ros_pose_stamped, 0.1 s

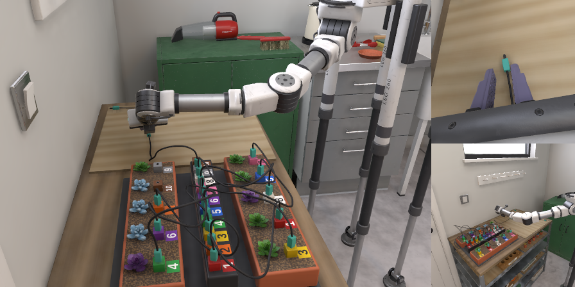R 871 -65 62, -10 -76 -65, -99 13 0, 24. Base. Camera 1076 1047 609, -32 -81 -48, -93 37 -1
pose: {position: {x: 0.8706, y: -0.0653, z: 0.0617}, orientation: {x: 0.598, y: -0.683, z: 0.277, w: 0.315}}
gripper: {position: 0.0237}
base: {forward: 0.0000, left: 0.0000, turn_left: 0.000}

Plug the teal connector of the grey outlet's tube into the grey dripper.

pose: {position: {x: 0.8691, y: -0.0690, z: 0.0567}, orientation: {x: 0.598, y: -0.684, z: 0.277, w: 0.314}}
base: {forward: -0.0001, left: -0.0001, turn_left: 0.000}
